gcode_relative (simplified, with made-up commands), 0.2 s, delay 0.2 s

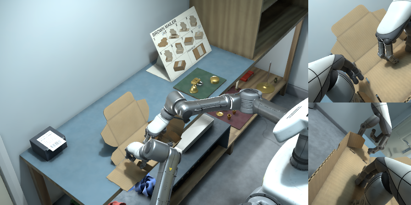R 691 -48 20, 19 0 -98, 17 99 3, 36, tips 14 24 134, 25 75 136, 7 77 135, -11 43 72. L 661 106 52, 15 -2 -99, -98 12 -15, 44, tips 13 -20 134, 26 -81 136, 7 -80 135, -11 -44 71. Base. Camera -103 887 1289, 49 -59 -64, -78 -63 -2

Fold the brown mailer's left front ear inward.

T1 G91 G1 X0.0 Y0.0 Z0.0 A0.0 B0.0 C0.0 S42.5
T1 M100 (index) 0.7 1.2 0.1
T2 G91 G1 X-10.3 Y-23.2 Z-10.5 A0.2 B2.0 C1.3 S41.5
